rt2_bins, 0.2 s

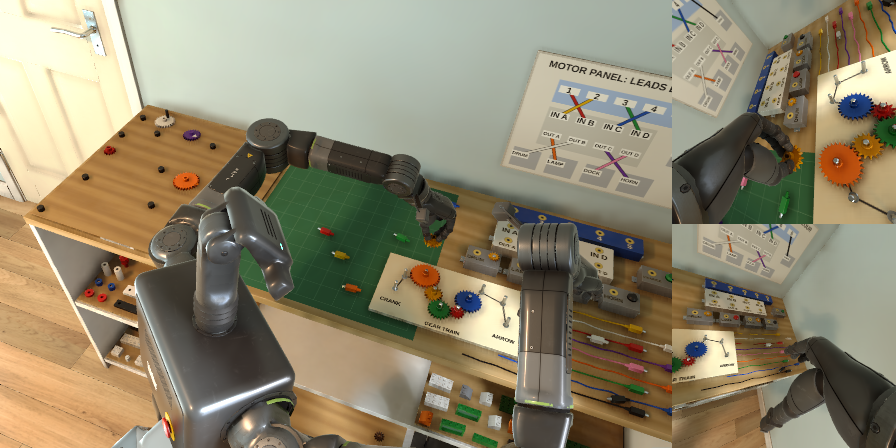R 565 -216 323, 0 0 -100, 100 0 0, 96, tips 15 -12 123, 21 106 124, 4 106 125, -13 107 122, -28 104 102. L 636 141 98, -1 0 -100, -95 31 1, 9, tips 14 -34 124, 23 -58 125, 6 -58 125, -10 -43 57, -22 -41 52. Base. Camera -47 -501 1058, 37 59 -72, 87 -49 4

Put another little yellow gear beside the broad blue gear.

0 128 128 128 128 128 128 0 128 128 128 128 128 128 128 128 128 128 128 128 128 128 128 141 91 127 128 128 117 255 129 128 128 128 128 128 128 128 128 128 128 128 129 128 129 128 128 128
